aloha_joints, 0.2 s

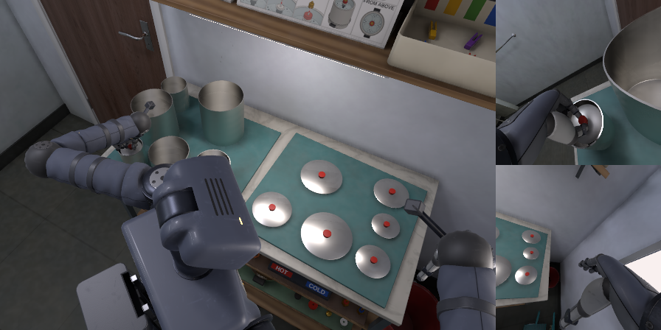R joints -12 137 33 114 110 -57 50, 486 -235 436, 0 0 -100, 100 0 0, 96, tips 15 -12 123, 21 106 124, 4 106 125, -13 107 122, -28 104 102. L joints 88 137 -111 115 45 -83 121, 54 684 105, 3 5 -100, 67 -74 -2, 4, tips 19 -34 124, 15 -61 125, 7 -45 63, -10 -43 56, -22 -42 51. Torso joints 729. Base. Camera 8 -252 1113, 31 51 -80, 86 -51 1
[1.531, 2.385, -1.935, 2.002, 0.791, -1.454, 2.120, 0.04, 0.019, -0.034, 0.124, 0.015, -0.061, 0.125, 0.007, -0.045, 0.063, -0.010, -0.043, 0.056, -0.022, -0.042, 0.051, -0.204, 2.398, 0.580, 1.986, 1.925, -0.992, 0.874, 1.00, 0.015, -0.012, 0.123, 0.021, 0.106, 0.124, 0.004, 0.106, 0.125, -0.013, 0.107, 0.122, -0.028, 0.104, 0.102, 0.729, 0.000, 0.000, 0.000]

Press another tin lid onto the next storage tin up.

[1.532, 2.385, -1.937, 2.001, 0.790, -1.451, 2.120, 0.00, 0.019, -0.033, 0.124, 0.015, -0.062, 0.125, 0.007, -0.046, 0.063, -0.011, -0.043, 0.056, -0.022, -0.042, 0.051, -0.203, 2.398, 0.580, 1.986, 1.926, -0.992, 0.874, 1.00, 0.015, -0.012, 0.123, 0.021, 0.106, 0.124, 0.004, 0.106, 0.125, -0.013, 0.107, 0.122, -0.028, 0.104, 0.102, 0.729, 0.000, 0.000, 0.000]
